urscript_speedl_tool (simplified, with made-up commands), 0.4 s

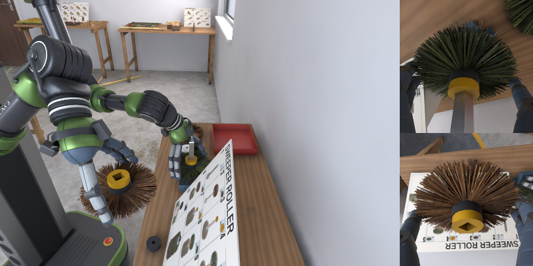R -144 328 322, 37 93 0, -2 0 100, 126, tips 0 -76 145, 12 75 146, -12 75 146. L -14 509 607, 30 93 -23, 62 -1 79, 126, tips 0 73 145, 12 -77 144, -12 -76 145. Base. Camera 601, 2 54 84, 100 -3 0

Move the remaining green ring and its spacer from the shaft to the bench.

right: speedl(in_tool([-0.001, 0.000, 0.000, 0.00, 0.00, 0.00]), a=5)
right: rq_move(14)
right: set_thumb([0.000, 0.000, 0.000])
right: set_index([0.000, 0.000, 0.000])
right: set_middle([0.000, 0.000, 0.000])
left: speedl(in_tool([-0.020, 0.000, -0.044, 0.00, 0.00, 0.00]), a=5)
left: rq_move(18)
left: set_thumb([0.000, 0.000, 0.000])
left: set_index([0.000, 0.005, 0.002])
left: set_middle([0.000, 0.005, 0.001])
set_base([0.000, 0.000, 0.000])
